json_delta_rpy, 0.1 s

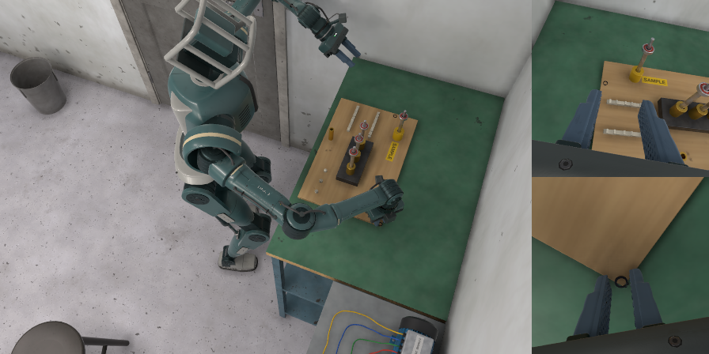R 565 -296 31, 0 1 -100, 92 39 0, 20. L 487 200 265, 72 -36 -59, -45 -89 -1, 39. Base. Camera 291 -1004 1601, -6 49 -87, 100 2 -6

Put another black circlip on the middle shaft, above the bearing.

{"right": {"position": {"x": 1.5, "y": -3.4, "z": -1.6}}}
